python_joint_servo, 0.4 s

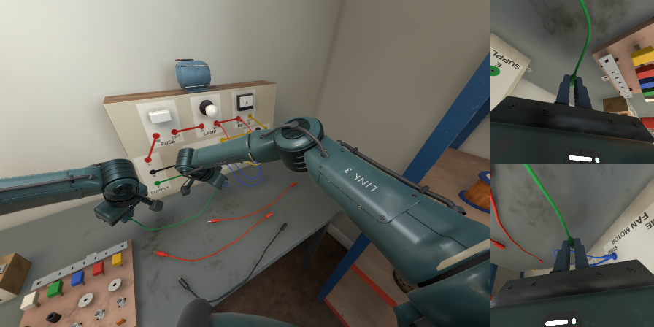R joints 96 -4 -119 61 -103 83 -59, 593 -53 70, 37 -45 -81, 80 60 2, 10. L joints 97 42 -109 106 67 -87 123, 502 249 85, 28 35 -89, -83 56 -4, 10. Torso joints 331. Base. Head -14 35. Camera 115 -21 496, 79 -20 -57, -24 -97 0
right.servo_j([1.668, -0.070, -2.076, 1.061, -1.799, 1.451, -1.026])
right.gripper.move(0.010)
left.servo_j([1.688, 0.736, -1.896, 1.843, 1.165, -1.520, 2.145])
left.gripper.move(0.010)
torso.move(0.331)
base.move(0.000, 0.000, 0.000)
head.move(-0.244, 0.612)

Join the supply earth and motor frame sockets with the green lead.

right.servo_j([1.780, 0.080, -2.048, 1.354, -1.927, 1.220, -1.167])
right.gripper.move(0.000)
left.servo_j([1.701, 0.791, -1.845, 1.903, 1.085, -1.351, 2.013])
left.gripper.move(0.000)
head.move(-0.246, 0.611)
